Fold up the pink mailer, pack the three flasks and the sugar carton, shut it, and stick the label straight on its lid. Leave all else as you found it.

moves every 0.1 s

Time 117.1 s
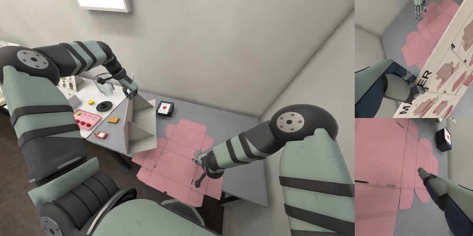C551 R536662298532594491464521591025t546587563i522620581m504629586r485622582e560548280 L438605371469595505405468505000t514470604i518459605m502461604r489464602e424532305 E522550

L520495507500486498500t503473487i497518490r501501499
L520495507501486498500
L520495507501485498500
L519495507501485498500
L519495507501485498500
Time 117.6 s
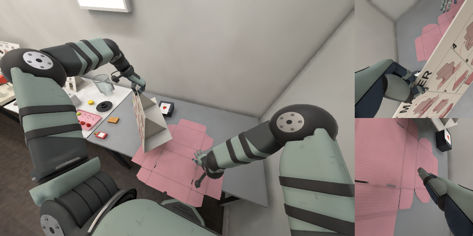C551 R536662298532594491464521591025t546587563i522620581m504629586r485622582e560548280 L448603375472596497406472479000t513470604i518460605m502461604r490462602e425534307 E522550

L519495508500485498500
L519495508500486498500
L520495507501486498500
L520495507501486498500
L519495507501485498500
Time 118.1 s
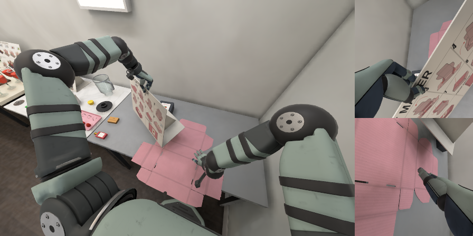C551 R536662298532594491464521591025t546587563i522620581m504629586r485622582e560548279 L458602380477597491414475454000t513470604i518460605m502461604r490463602e428535309 E522550

L519495507501485498500
L519495507500485498500t502473488m502506497r500501499
L519495507500485498500
L520495507501486498500
L518495507501487499500
